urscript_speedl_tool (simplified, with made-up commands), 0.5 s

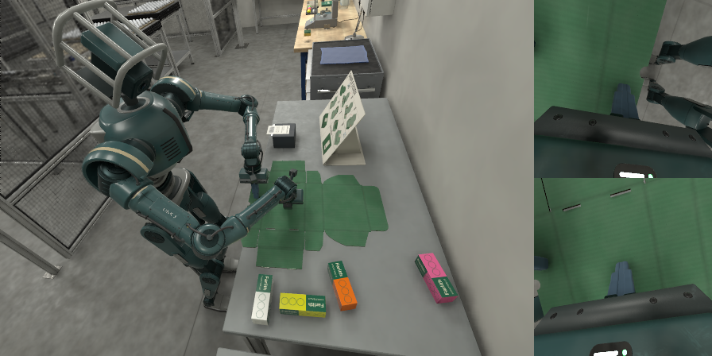R 4 803 671, 5 91 42, 99 0 -12, 0. L -136 804 730, -3 97 -22, -99 0 13, 0. Base. Camera 1701, -8 69 72, 99 11 0

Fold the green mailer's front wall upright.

right: speedl(in_tool([-0.004, -0.001, 0.011, 0.00, 0.00, 0.00]), a=5)
right: rq_move(255)
left: speedl(in_tool([0.015, 0.055, -0.020, 0.01, -0.17, -0.01]), a=5)
left: rq_move(255)
set_base([0.000, 0.000, 0.000])
